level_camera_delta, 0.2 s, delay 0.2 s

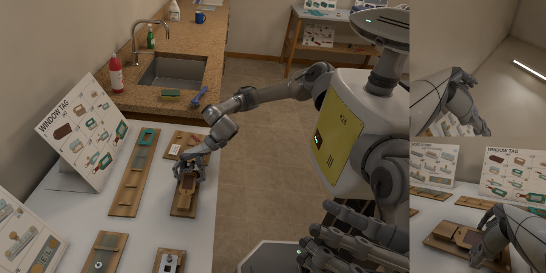R -13 728 708, -7 87 -48, -99 -2 12, 30, tips 14 19 124, 17 84 127, 7 48 71, -10 45 63. L 169 273 213, -80 -4 61, 55 37 75, 104, tips 9 10 133, 25 -112 135, 7 -113 135, -11 -113 131. Base. Camera 765, 4 59 80, 100 -6 0

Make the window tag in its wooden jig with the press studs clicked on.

R488472547500502500495t500503498i499496497m500499510r500499508 L500500500 B500500500
